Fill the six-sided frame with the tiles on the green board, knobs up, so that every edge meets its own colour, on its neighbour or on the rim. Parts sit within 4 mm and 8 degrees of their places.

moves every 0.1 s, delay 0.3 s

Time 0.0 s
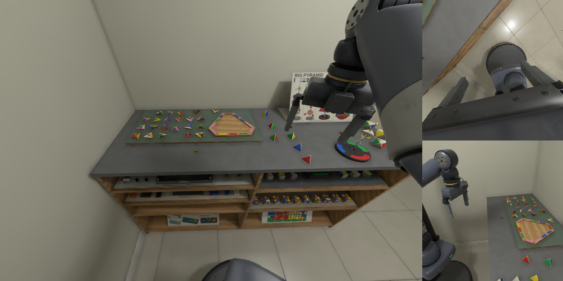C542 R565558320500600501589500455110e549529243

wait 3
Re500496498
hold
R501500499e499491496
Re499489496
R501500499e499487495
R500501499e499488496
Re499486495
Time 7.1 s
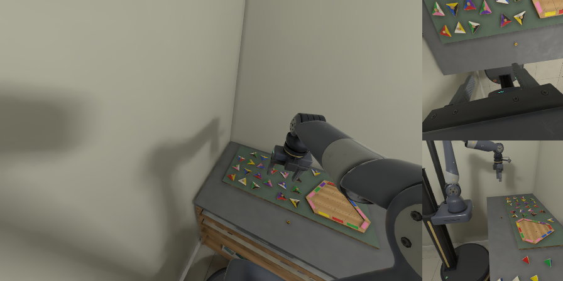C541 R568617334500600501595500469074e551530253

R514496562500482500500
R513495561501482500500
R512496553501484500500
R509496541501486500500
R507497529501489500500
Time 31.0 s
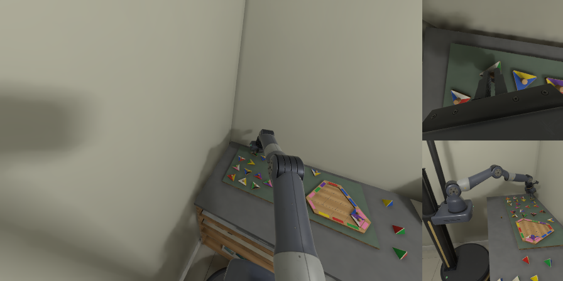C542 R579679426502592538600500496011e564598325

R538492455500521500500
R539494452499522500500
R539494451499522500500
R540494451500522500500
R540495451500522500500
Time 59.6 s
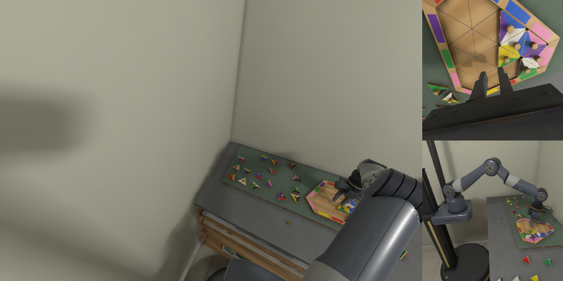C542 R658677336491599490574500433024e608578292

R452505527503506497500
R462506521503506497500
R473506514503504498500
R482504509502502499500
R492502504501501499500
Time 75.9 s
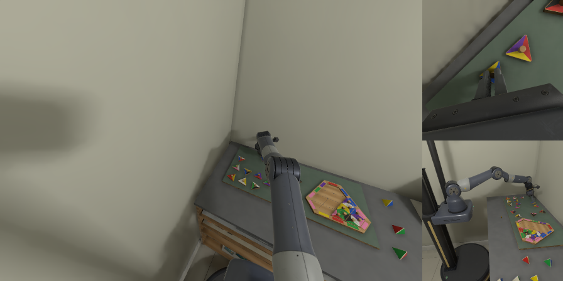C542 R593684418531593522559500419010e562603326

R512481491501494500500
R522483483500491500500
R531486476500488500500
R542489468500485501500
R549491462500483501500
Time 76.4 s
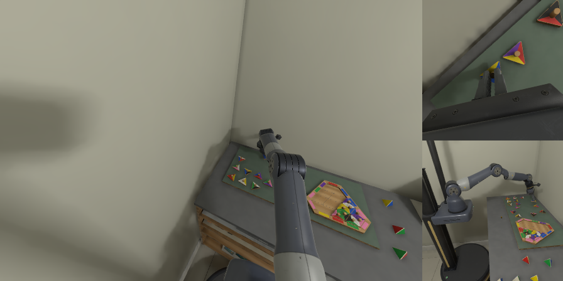C542 R596677416530592524562500422010e564595324

R551493460500482500500
R551494460500481500500
R551496460499481500500
R551497461500481500500
R550499461500481500500
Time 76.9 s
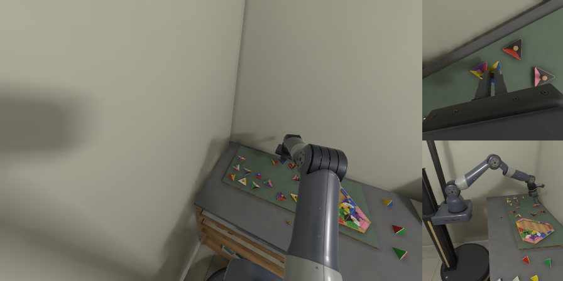C542 R621672397521592532584500446010e582575310

R551501460500481500500
R550503461500481500500
R550504461500481500500
R551504461500481500500
R549505462500482500500
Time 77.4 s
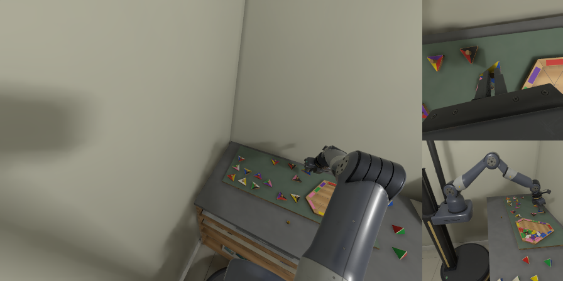C542 R649672376508592537598500478010e600575297

R541506468500484500500
R531507475500487499500
R521509483500491499500
R512509490500495500500
R505506495500498500500
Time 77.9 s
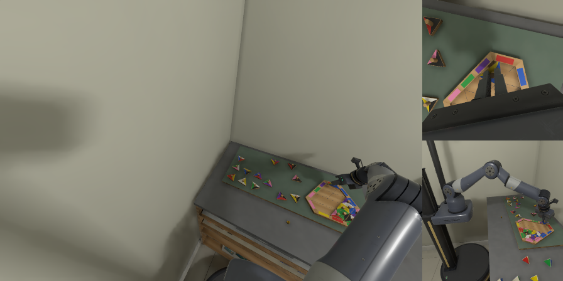C542 R672675358496593538600501509010e614584289

hold
hold
hold
hold
hold
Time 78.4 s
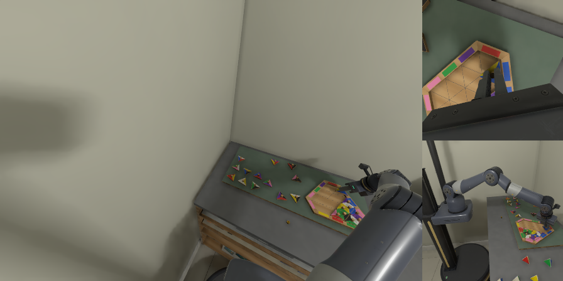C542 R679678353493593537598500518010e619591287

R498499500
hold
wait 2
R500505499501499500500
R500511499501498500500
R501511499500499500500
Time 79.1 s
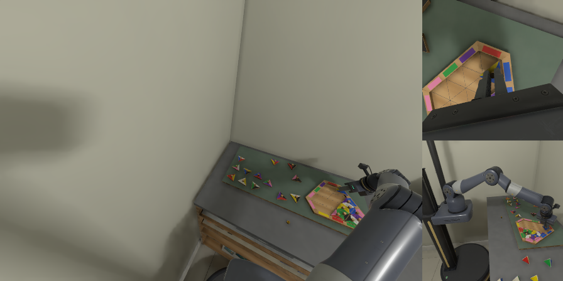C542 R678678353493593537598500518010e619591287

R502507500
R502502500
R500501499500500500514
hold
hold
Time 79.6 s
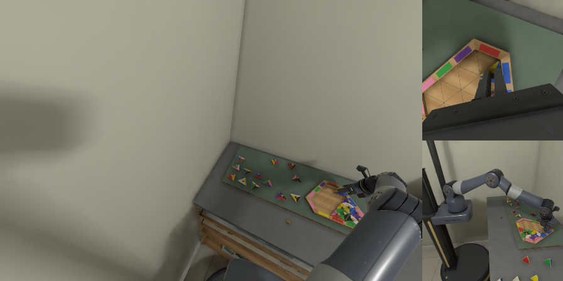C542 R679683353493592537598500519010e620595287

hold
R500498500
R500491500
R498484500
R493484501
R485490503498500500500
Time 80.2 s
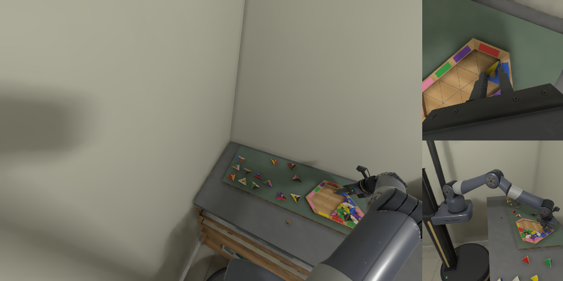C542 R679683353492592537598500519024e620595288

R473494506496499499500
R462495509496499499500
R450495513495499499500
R442495515494500499500
R437494516494500499500
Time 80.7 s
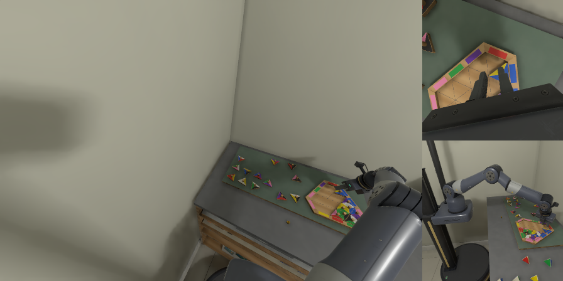C542 R673677355493593535598500520024e616587289

R438494515494499499500
R437496515493499499500
R438498515493499499500
R437499515494499498500
R438500515494499498500
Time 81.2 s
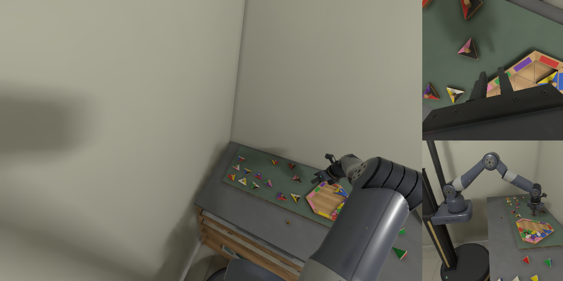C542 R639675365495597524598500521024e595570298

R438502515494499499500
R438504515494499499500
R438505515494499499500
R440505514494499499500
R448505512494499499500
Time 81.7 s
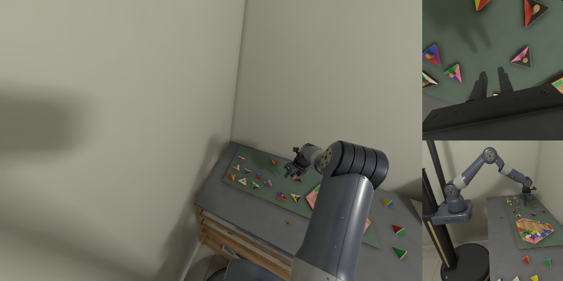C542 R609675373497599513598500522024e581567304

R457506510495499499500
R471506507497500500500
R481504504498500500500
R492502501
R498500499
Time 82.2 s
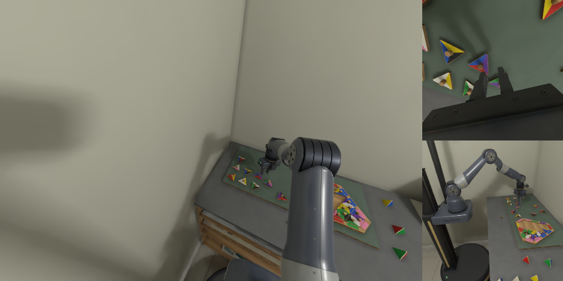C542 R577679381500600501597500524024e563572313

hold
hold
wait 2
R501499498
hold
R501499498
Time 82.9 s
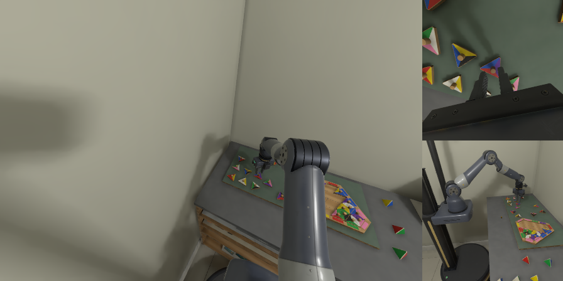C542 R574680382500600500597500524024e562573314

hold
hold
R500504499
R500509498
R500510498
R500509499500500500494
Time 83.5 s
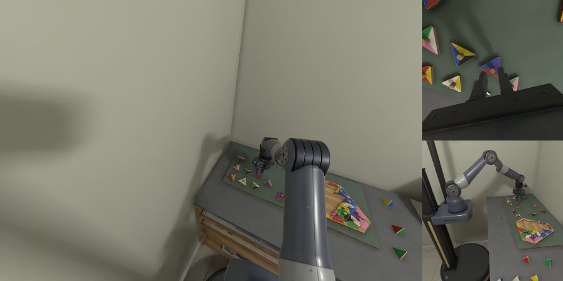C542 R574680382500600500597500524024e562572314

R500505499
R500502499500500500479
hold
hold
hold
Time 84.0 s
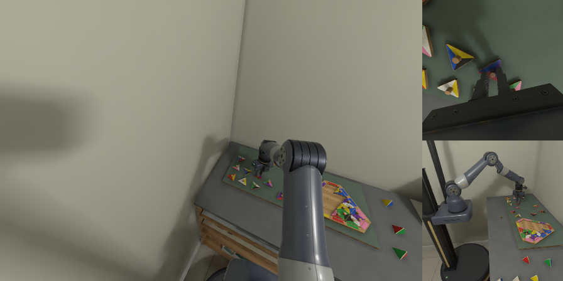C542 R574685382500600500597500524018e562575316

hold
R500492499
R501485498
R507480496500502500500
R514481494500505500500
R526483491500508500500
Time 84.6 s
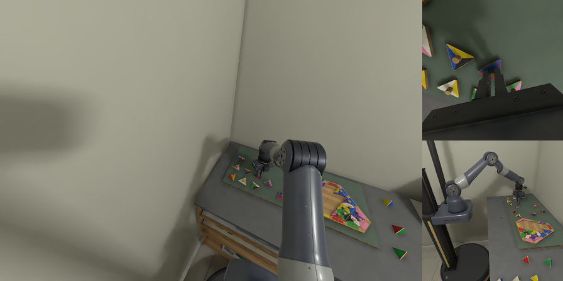C542 R574684381500600500597500524010e562575315

R537487486500511500500
R549490481500513500500
R557491478500515500500
R559493477500516500500
R561494477500516499500
